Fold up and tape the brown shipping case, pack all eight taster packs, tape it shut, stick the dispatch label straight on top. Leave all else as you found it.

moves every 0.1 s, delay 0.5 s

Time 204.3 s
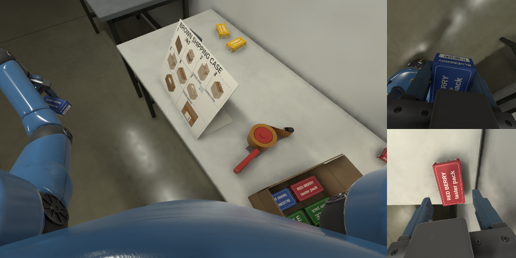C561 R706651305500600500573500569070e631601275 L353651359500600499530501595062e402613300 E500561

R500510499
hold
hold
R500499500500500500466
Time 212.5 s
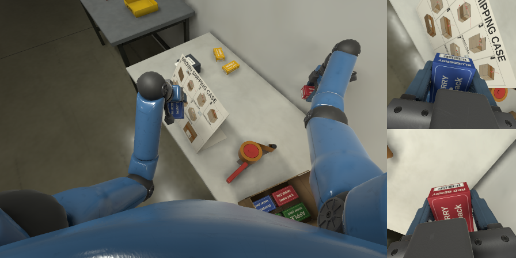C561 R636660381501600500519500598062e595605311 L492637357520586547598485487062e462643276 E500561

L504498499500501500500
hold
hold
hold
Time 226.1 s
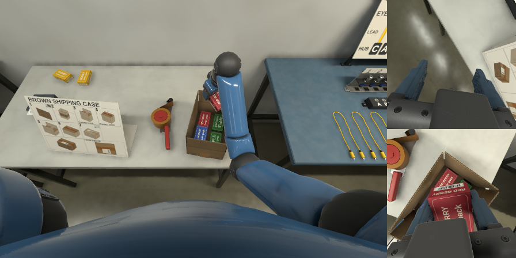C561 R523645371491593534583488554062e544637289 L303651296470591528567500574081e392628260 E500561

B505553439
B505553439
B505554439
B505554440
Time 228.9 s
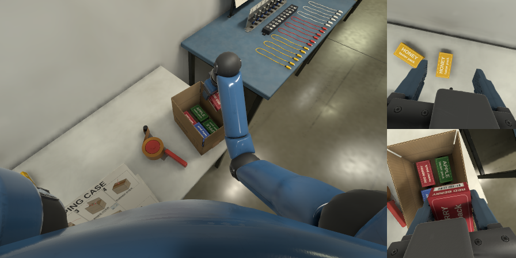C561 R523645371491593534583488554062e545637288 L303652296470591527567500574081e392628260 E500561

L518534488500499501500
L528535487
L527535488
L519540492
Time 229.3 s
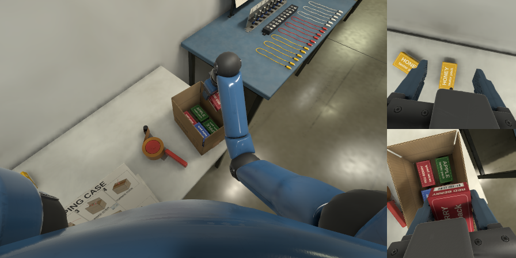C561 R523645371491593534583488554062e545637288 L291664298471592527567499574081e385621261 E500561

L509541496
L503526498
hold
hold
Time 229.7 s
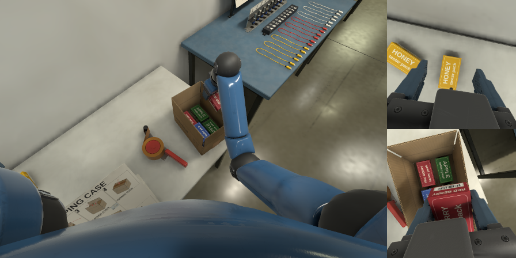C561 R523645371491593534583488554062e544637288 L301680293470591527566500575081e396632257 E500561

L501499500
hold
hold
L500499500
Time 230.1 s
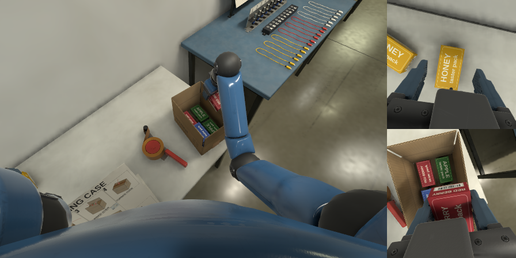C561 R523645371491593534583488554062e545637288 L304692291470591527566500575081e399634256 E500561

R500499500
hold
hold
R502522496493500498500 L500517500
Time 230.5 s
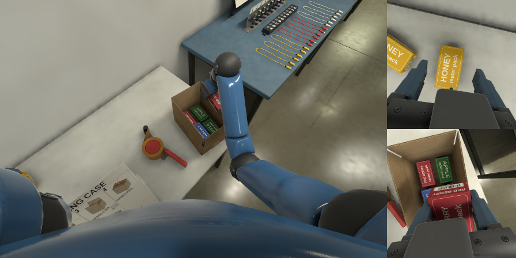C561 R523645371491593534583488554062e545637288 L304692292470591527566500575081e399634256 E500561

R502545493485499496500 L499535500
R501552493481499495500 L499541500
R501550494481499494500 L498538500
R503549495485500496500 L499530500
R504548498491500498500 L500519500500500500465
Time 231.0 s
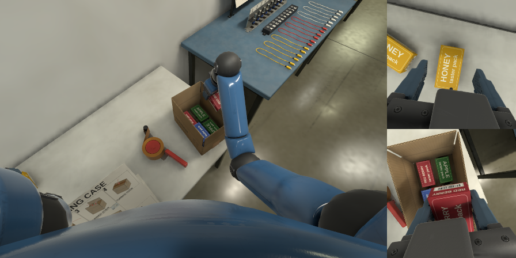C561 R523646371491594533583488554062e545637288 L303692292469591527566500575081e399633256 E500561

R504548500496500499500 L501508499
R504548501
R503546500
R501542500
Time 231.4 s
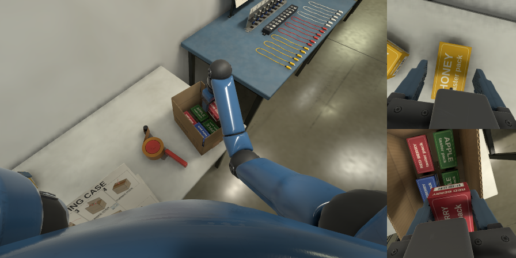C561 R524669368499600506582498558062e544635291 L303710292470591527566500575081e394629257 E500561

R500531501
R500520501501500500510 L500499500
R500509500501500500507 L500494500
L500485500
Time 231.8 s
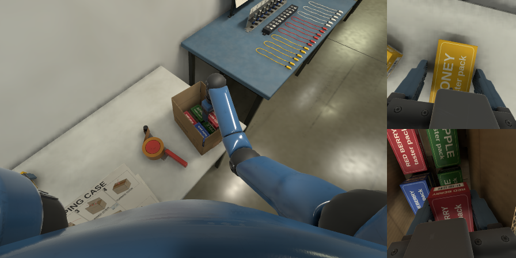C561 R525691368500600499582500557062e545635291 L303713292470591527566500575071e392628258 E500561

L500473500
R500497499 L499464500
R500486499 L494458502
R500474500 L488455504
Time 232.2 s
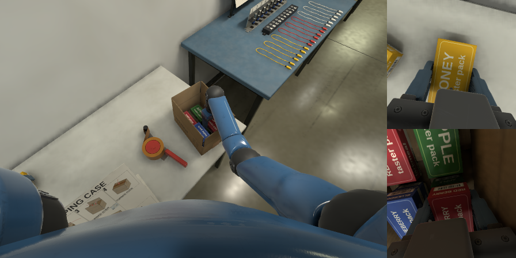C561 R526704368500600500582500557062e545635291 L303713291470591527566500575062e393629257 E500561

R499466500 L484453505
R498461499 L484453505
R498458498 L485453505
R498457498 L486453504
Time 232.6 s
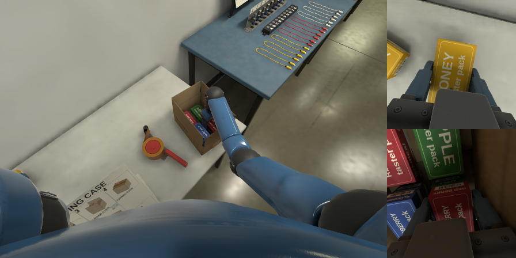C561 R525702368500600500582500557069e545635291 L302698292470591527566500575062e397632257 E500561

R498457499502500501500 L490452503
R498457500505500501500 L495452501
R498457501510500503500 L505453498
R501459501515501504503 L515455495
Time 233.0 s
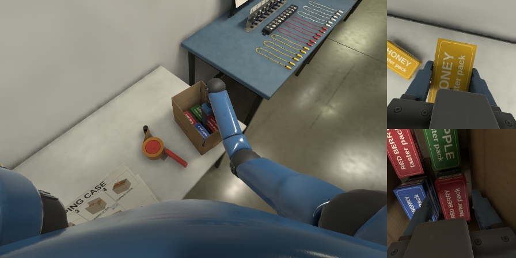C561 R525687368500600500582500557069e545636291 L296680294470591527566500575062e391627259 E500561

R519471493515503503500 L524459492
R540483484512505502504 L528465491
R549489480510506501500 L519479494
R550489480509507500504 L507493498
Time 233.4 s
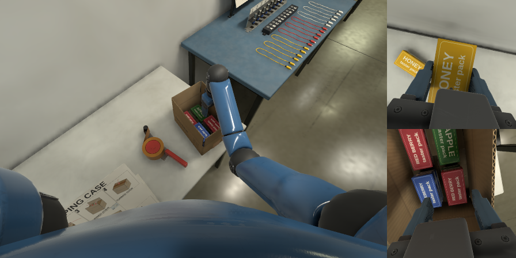C561 R524665368498600510582496557069e545636290 L294656295470591527566500575062e386623259 E500561

R549489481508507499500
R548489481508507498503
R548489480507507498500
R550489479507507498500
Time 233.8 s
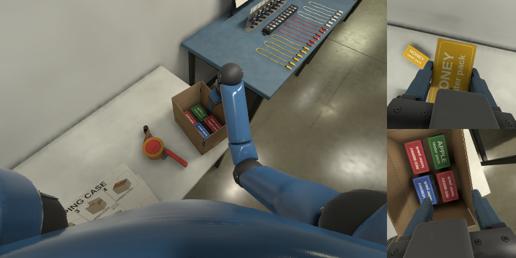C561 R535656363495596528585489551073e551642279 L303642292469591527566500575062e389626259 E500561

R551489479506507498500
R551489479506508498500
R550489480506508497500
R550489480505507497503
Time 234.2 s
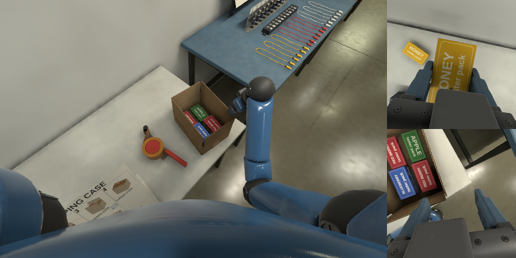C561 R556651354500592540590482540078e558647267 L303641292470591527566500575062e389625259 E500561

R550489479504508497500
R550489478504508497500
R550489479504508497500
R551488479504508498500
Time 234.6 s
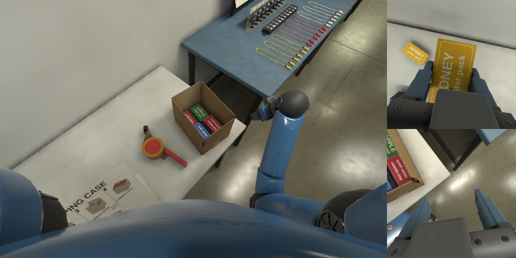C561 R581645344508586550593476527078e561648258 L303641292470591527566500575062e389626259 E500561

R551488479504507498500
R550489478503507498500
R550489478502508498500
R550489478502508499500
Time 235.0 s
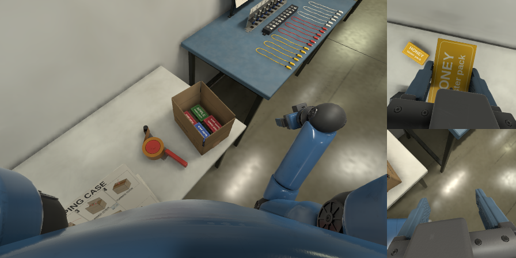C561 R603640334517582554595471514081e564649255 L303641292470591527566500575062e389626259 E500561

R549489478502507499500
R549489478502507500500
R549489478501507501500
R549489478501507501500
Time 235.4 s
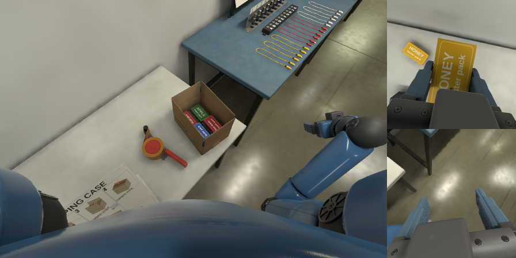C561 R623635326524579556595469504081e571648256 L303641292470591527566500575062e389626259 E500561

R549489478501506501500
R548489477500506502500
R548489477500506503500
R547489477500505504500
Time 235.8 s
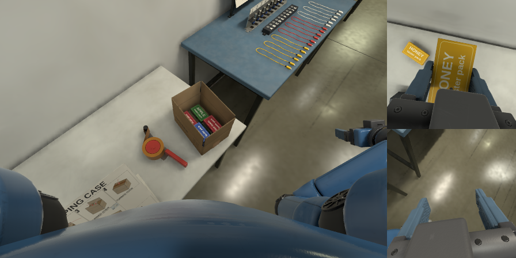C561 R644630316530578555595469493081e584645258 L303641292470591527566500575062e389626259 E500561

R547489477500505504500
R544490479500505504500
R527494487
hold
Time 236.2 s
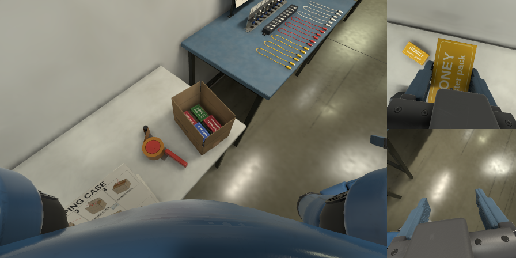C561 R666625306532578553595472484081e599638257 L303641292470591527566500575062e389626259 E500561

hold
R499499501
hold
hold
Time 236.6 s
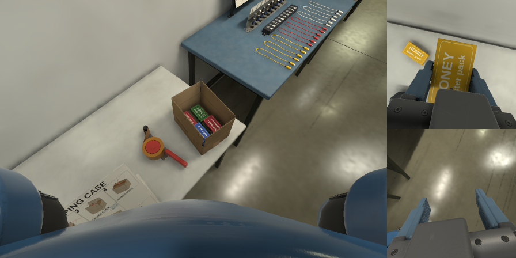C561 R686621296531580551595478477081e612630255 L303641292470591527566500575062e389626259 E500561

B500500502
B498503508
B496506518
B494509527
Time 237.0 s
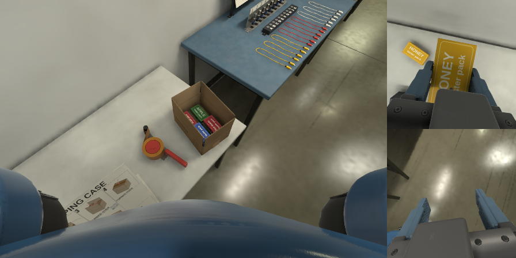C561 R686621296531580551595478477081e613630255 L303642292470591527566500575062e389626259 E500561

B492512535
B490515543
B489516552
B487518558
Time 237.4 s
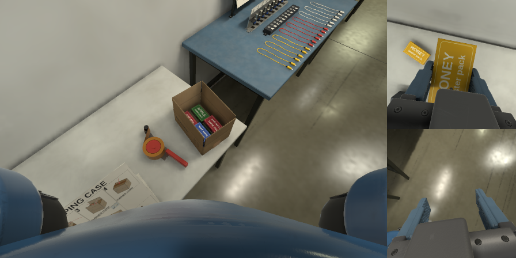C561 R686621296531580551595478477081e611630254 L303641292469591527566500575062e388626258 E500561

B485520564
B484522569
B484523573
B483524576
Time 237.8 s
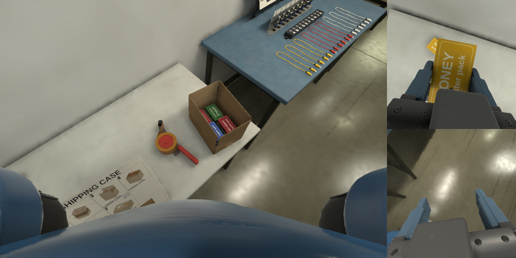C561 R686621296531580551595478477081e613630255 L303641292470591527566500575062e389626259 E500561

B482525579
B481525579
B482525578
B483524577
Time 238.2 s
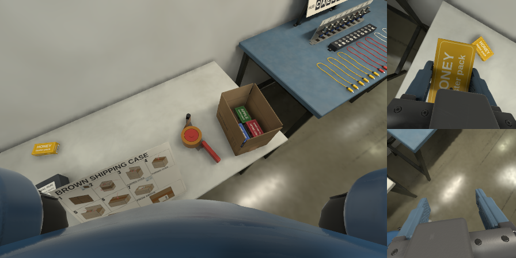C561 R686621296531580551595478477081e612630255 L303641292470591527566500575062e389626258 E500561

B483524575
B483523571
B485521566
B487519560
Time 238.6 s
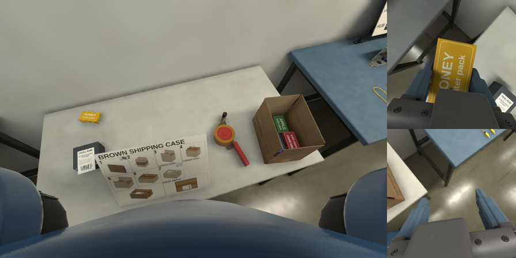C561 R686621296531580551595478477081e610630257 L303642292470592527566500575062e387625254 E500561

B488517554
R502501500500500501500 B490515547
B492512539
B493510530
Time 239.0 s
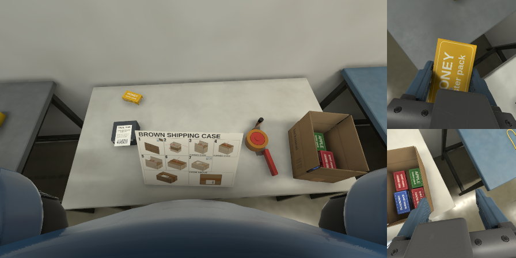C561 R686621296531580551595478477081e611630256 L303642292470591527566500575062e388625255 E500561

B495507521
B498504512
B500501506
B502502507
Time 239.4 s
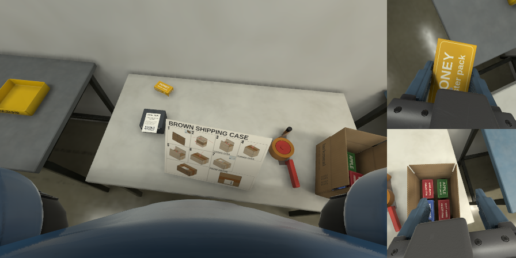C561 R686620296531580551595478477081e612630256 L303642292470591527566499575062e389626257 E500561

B505504515
B509506525
B512508534
B514511542
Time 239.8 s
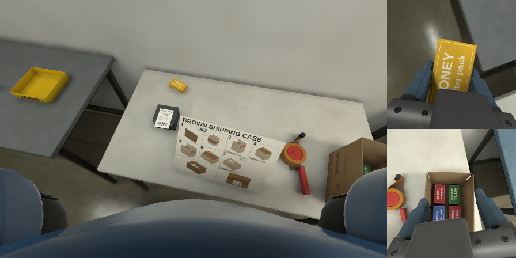C561 R686620296531580551595478477081e613630255 L303642292470591527566499575062e390626259 E500561

B516513550
B518514558
B520515563
B522517568
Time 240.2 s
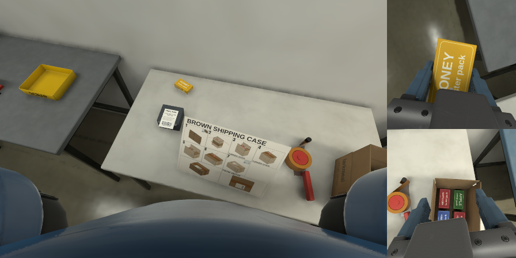C561 R686621296530580551595479477081e611630258 L303641292470591527566500575062e387626258 E500561

B523518572
B524519576
B524520578
B525520579
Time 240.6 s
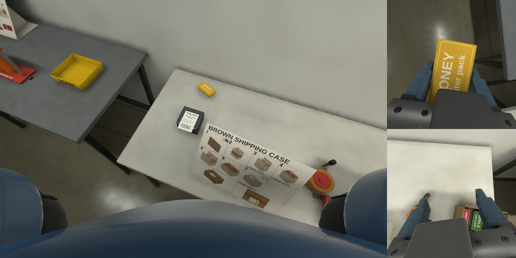C561 R686621296531580551595478477081e611630259 L303641292470591527566500575062e387626257 E500561

B525520579
B524520576
R500500499 B523519574
B522517570
